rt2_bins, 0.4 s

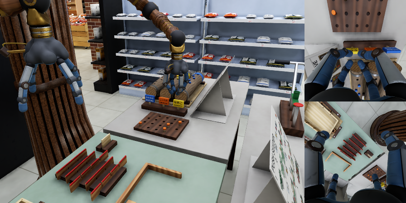R 474 -422 339, 0 0 -100, 0 100 0, 195, tips 0 -110 179, 109 0 179, 0 109 179, -109 0 179. L 623 228 141, -1 0 -100, -68 -73 0, 29, tips 0 24 179, 24 0 179, 0 -24 179, -24 0 179. Base. Camera 1100 -882 621, -45 79 -41, 87 48 -2

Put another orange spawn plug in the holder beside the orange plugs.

0 128 128 128 128 128 128 0 128 128 128 128 128 128 128 128 128 128 128 128 166 66 110 128 128 128 217 128 128 128 128 128 128 128 128 128 128 128 128 128 128 128
